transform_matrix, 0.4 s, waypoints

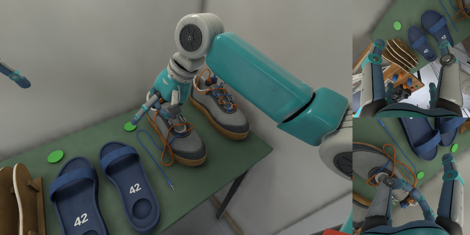R 433 -206 163, 30 27 -91, 94 9 34, 1, tips 0 -7 111, 79 0 120, 0 8 111, -80 0 120. L 479 88 312, 0 0 -100, 0 -100 0, 126, tips 0 73 123, 73 0 123, 0 -73 123, -73 0 123. Base. Head -36 44. Camera 142 -48 462, 58 -42 -70, -59 -81 0
right matrix: -0.178 0.936 0.303 0.433 0.958 0.094 0.273 -0.206 0.227 0.338 -0.913 0.163; gripper: 0.001; thumb: 0.000 -0.007 0.111; index: 0.079 0.000 0.120; middle: 0.000 0.008 0.111; ring: -0.080 0.000 0.120
left matrix: 1.000 0.000 -0.002 0.479 0.000 -1.000 0.000 0.088 -0.002 0.000 -1.000 0.312; gripper: 0.126; thumb: 0.000 0.073 0.123; index: 0.073 0.000 0.123; middle: 0.000 -0.073 0.123; ring: -0.073 0.000 0.123
base: 0.000 0.000 0.000
head: -0.629 0.775

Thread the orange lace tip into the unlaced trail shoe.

right matrix: -0.177 0.936 0.303 0.433 0.958 0.093 0.272 -0.230 0.227 0.338 -0.913 0.149; gripper: 0.000; thumb: 0.000 -0.003 0.108; middle: 0.000 0.002 0.107; ring: -0.079 0.000 0.120
left matrix: 1.000 0.000 -0.001 0.479 0.000 -1.000 0.000 0.088 -0.001 0.000 -1.000 0.312
base: -0.001 0.000 0.000
